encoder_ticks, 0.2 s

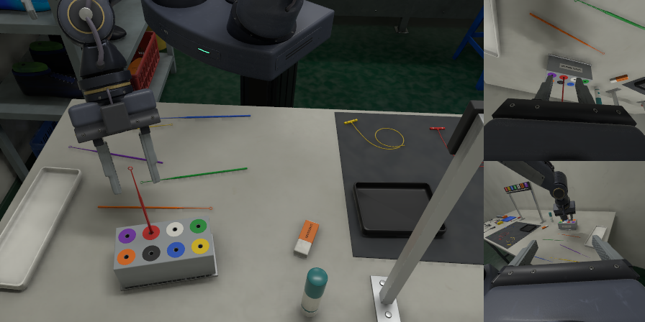R joints -6 26 -10 126 94 59 30, 435 -21 218, 35 92 -18, 93 -37 -8, 110. L joints -24 45 -36 89 -39 40 88, 580 326 109, 25 49 -84, -89 46 0, 45. Torso joints 482. Camera 759 691 547, -51 -45 -73, -65 76 -1
1979,2341,1929,3478,3119,2723,2391,110,1771,2563,1637,3056,1607,2508,3052,45,482

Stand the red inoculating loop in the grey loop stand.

1979,2341,1929,3478,3119,2723,2392,110,1720,2534,1632,3077,1608,2547,3067,45,482
